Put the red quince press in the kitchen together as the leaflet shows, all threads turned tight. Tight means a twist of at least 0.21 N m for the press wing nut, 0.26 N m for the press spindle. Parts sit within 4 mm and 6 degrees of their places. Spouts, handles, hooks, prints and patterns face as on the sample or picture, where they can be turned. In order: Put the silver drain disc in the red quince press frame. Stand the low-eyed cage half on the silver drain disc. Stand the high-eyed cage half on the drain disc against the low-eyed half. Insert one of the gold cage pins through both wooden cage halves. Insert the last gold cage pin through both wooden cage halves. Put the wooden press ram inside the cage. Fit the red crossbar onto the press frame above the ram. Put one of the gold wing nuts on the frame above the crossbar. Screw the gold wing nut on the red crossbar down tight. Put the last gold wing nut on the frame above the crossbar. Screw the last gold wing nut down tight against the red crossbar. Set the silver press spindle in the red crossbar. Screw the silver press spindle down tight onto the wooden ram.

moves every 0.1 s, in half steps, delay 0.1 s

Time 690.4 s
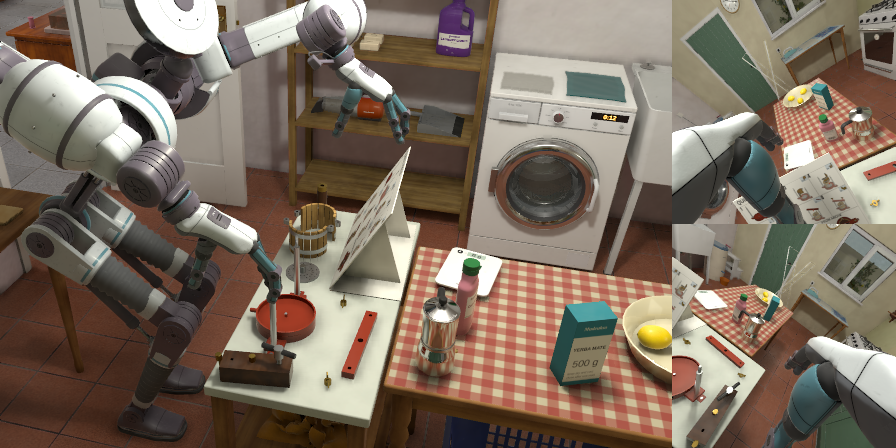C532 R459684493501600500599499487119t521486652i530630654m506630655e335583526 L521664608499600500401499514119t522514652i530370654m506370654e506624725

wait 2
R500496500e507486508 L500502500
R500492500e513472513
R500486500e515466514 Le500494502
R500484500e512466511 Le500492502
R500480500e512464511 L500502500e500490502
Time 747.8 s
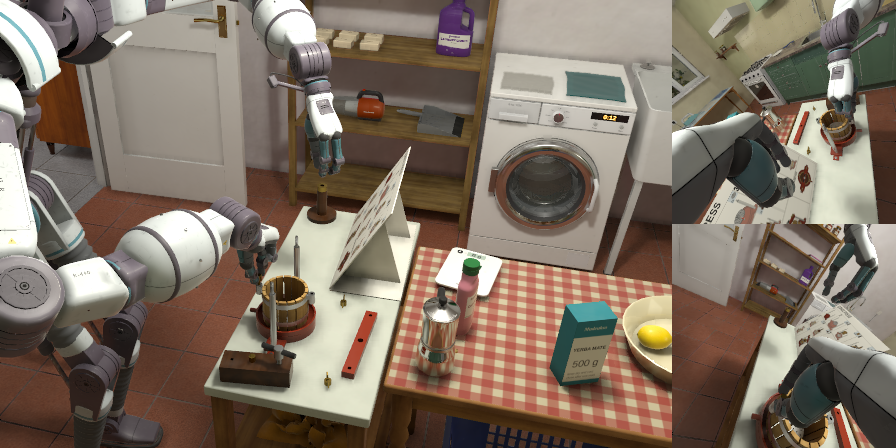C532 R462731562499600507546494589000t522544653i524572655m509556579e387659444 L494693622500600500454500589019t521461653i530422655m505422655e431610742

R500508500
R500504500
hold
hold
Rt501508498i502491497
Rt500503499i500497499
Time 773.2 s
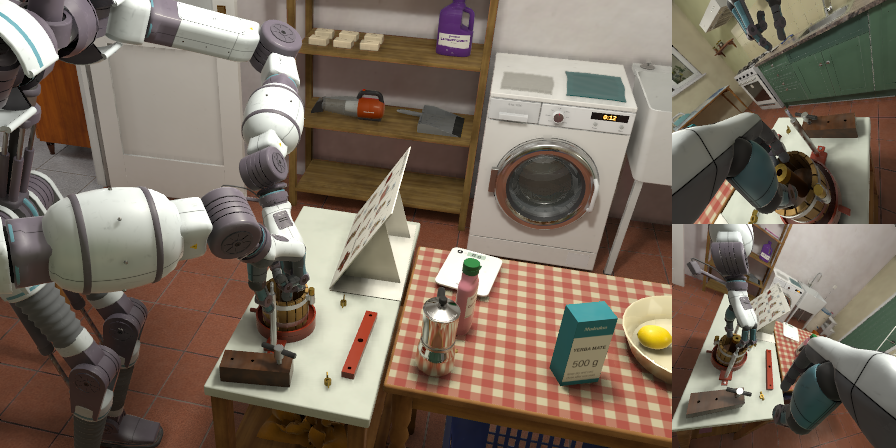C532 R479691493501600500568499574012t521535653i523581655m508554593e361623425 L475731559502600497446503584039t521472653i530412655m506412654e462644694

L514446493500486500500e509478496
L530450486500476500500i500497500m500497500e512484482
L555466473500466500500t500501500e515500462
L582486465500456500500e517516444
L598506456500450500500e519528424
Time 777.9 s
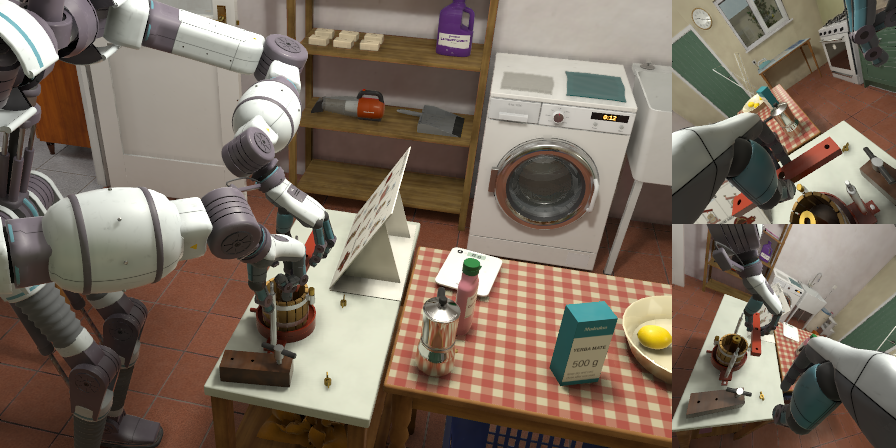C532 R479691493501600500568499574012t521535653i523581655m508554593e361623425 L483708555504600499403504524023t521465653i530421655m506421655e467647677

L451482520e498498510
L468508513e497508505
L484520507e496510501
L493516503
hold
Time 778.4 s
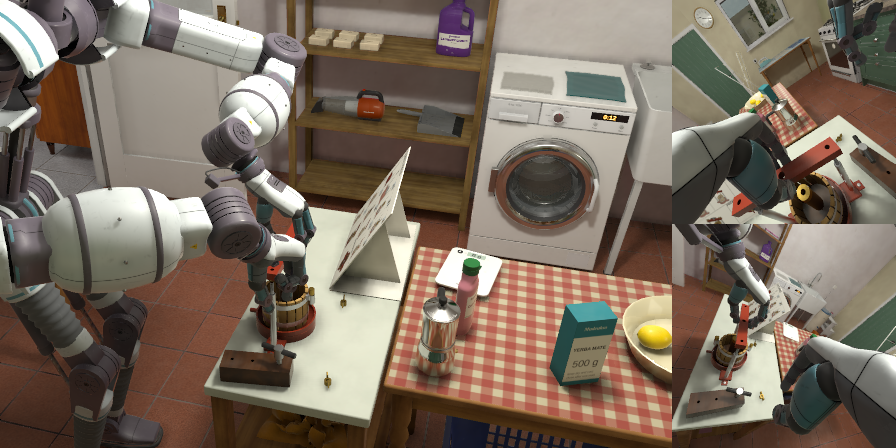C532 R479691493501600500568499574012t521535653i523581655m508554593e361623425 L476709558503600499403503524023t521465653i530422655m506421655e466649679

hold
L500500500
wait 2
L500500500
L500504498502500500500
L498510498
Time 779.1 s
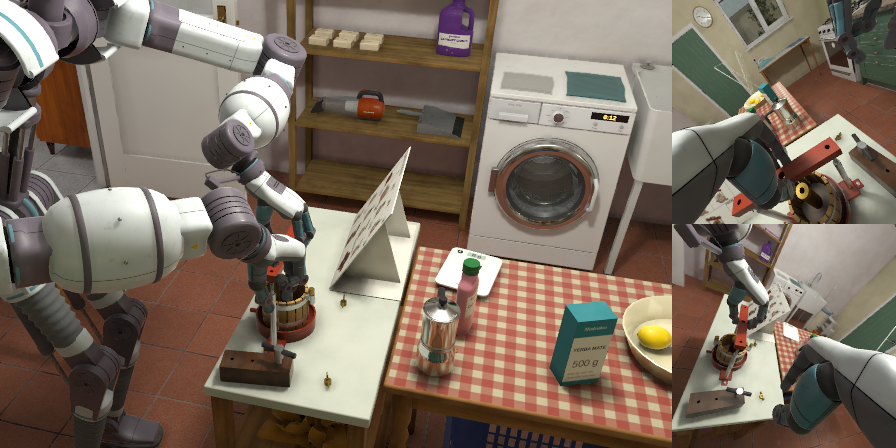C532 R479691493501600500568499574012t521535653i523581655m508554593e361623425 L476709558503600499403503524023t521465653i530422655m506421655e466649679

L498510498502500500500
L500510500
L502508500
L500510500
L500510500
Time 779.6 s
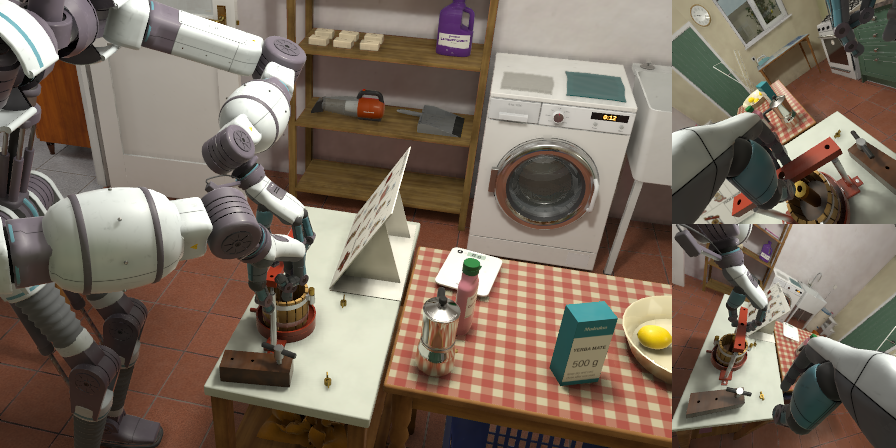C532 R479691493501600500568499574012t521535653i523581655m508554593e361623425 L476712558503600501403502524023t521465653i530422655m506421655e465651678

L500510500
L500510500
L498510500
L498510500
L500510500
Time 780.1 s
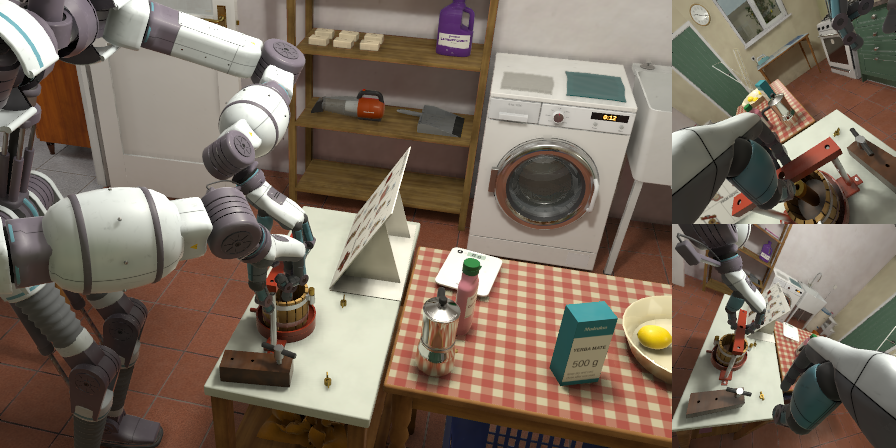C532 R479691493501600500568499574012t521535653i523581655m508554593e361623425 L476716558503600501403503524023t521465653i530422655m506421655e464653678

L500510500e500500498
L500510500e500498498
L500510500
L500508500
L500504500
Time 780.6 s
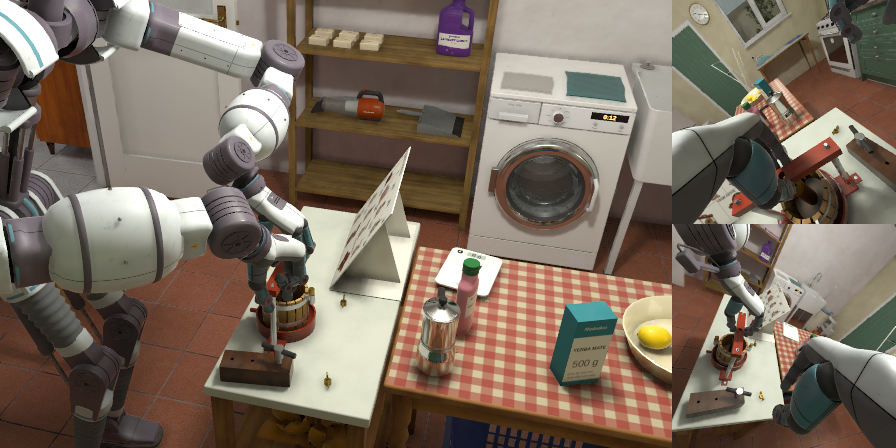C532 R479691493501600500568499574012t521535653i523581655m508554593e361623425 L476719558503600501403503524023t521465653i530422655m506421655e464653678

L500500500
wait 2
L500502500t501492498i500505499m500503499
Lt500498500i500501500m500501500
Lt500501500i500499500m500499500
hold
Li500499500m500499500
Lt500501500i500499500m500499500
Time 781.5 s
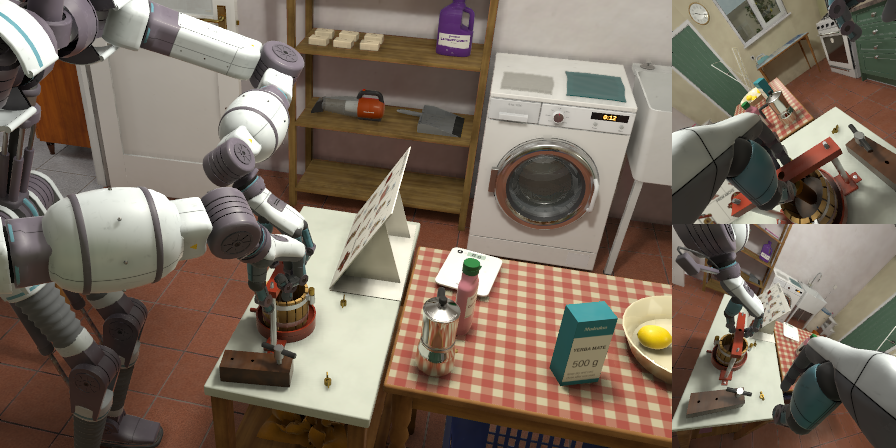C532 R479691493501600500568499574012t521535653i523581655m508554593e361623425 L476719558503600501403503524026t521467654i530420655m506420655e464654678

Lt500504500i500496500m500496500
Lt500507500i500492500m500492500
hold
Lt500502500
hold
hold
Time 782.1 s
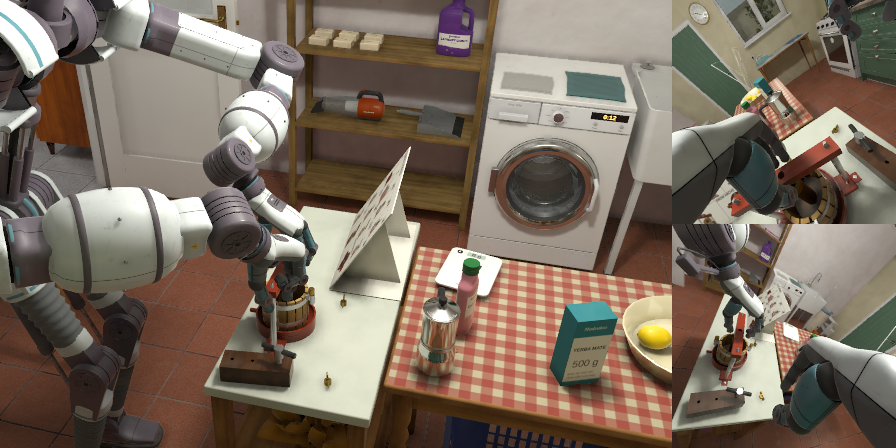C532 R479691493501600500568499574012t521535653i523581655m508554593e361623425 L476719558503600501403503524040t521472654i530412655m506412655e464654678

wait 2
R503484507500506502500t500499500i499501499 L500474502500502500500
R508470518500512502500 L503448507500508500500
R518476541500520502500 L508428526500520500500e508442549
R525500563499524504500 L514426554502532502500e497426585
R534526585501532506500 L524426583499540504500e478416624
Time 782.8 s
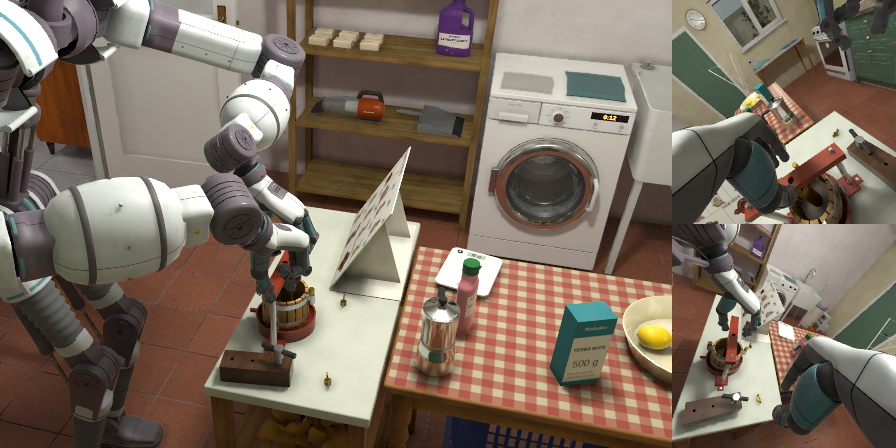C532 R481687498500600500575500566013t521534653i523582654m508554593e366625426 L476708561503600501406503534040t521472654i530412655m506412655e465644687

R539544599500538508500 L532436603499544504500e455416648
R540558605500540508500 L535446617499546504500e435418652
R543562602501542506500 L537450621499548504500e423420645
R539568599501542506500 L534456622501548504500e417426631
R539568599501542504500 L536460623502546502500e416432612
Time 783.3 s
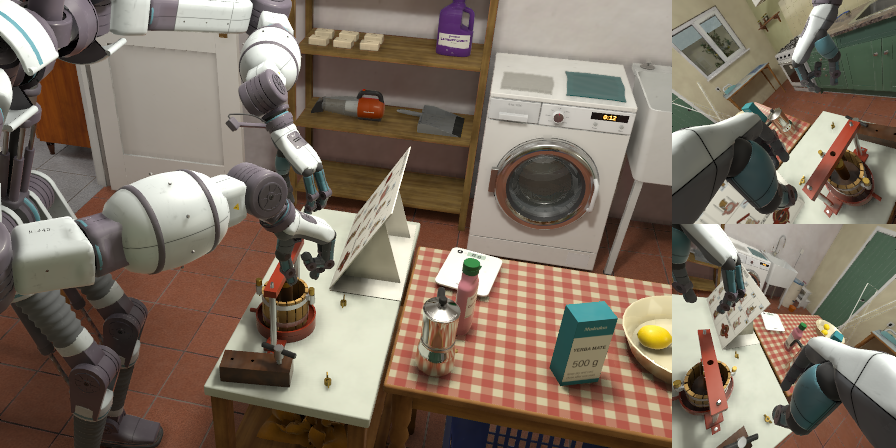C532 R492700524492600503593506536013t521534653i523582654m508554593e389639436 L485693589501600500427501569040t521472654i530412655m506412655e449623724

R540566597501540504500 L537466619500544502500
R538566597501540504500 L536476615499542504500
R538568597503540505500 L531496599499528504500
R540570597503542505500 L526514577500512502500
R538576595503542505500e565574594 L516528549
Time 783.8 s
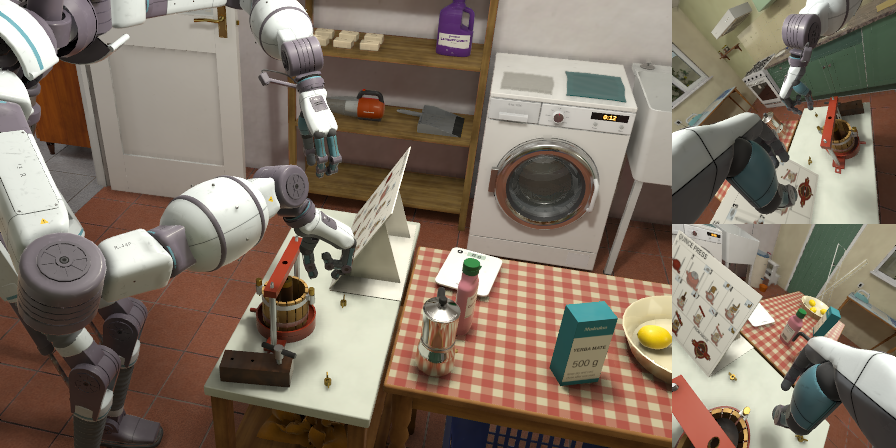C532 R502717549489599510599511501013t521534653i523582654m508554593e409659456 L493687617501600500454500589040t521472654i530412655m506412655e431615742

R535580590503542505500e556570597 L509530525
R530588578503534503500e542568589 L502522509
R524594567504524501500e527562580 L500510502e500496500
R516592547500512500500
R512576529
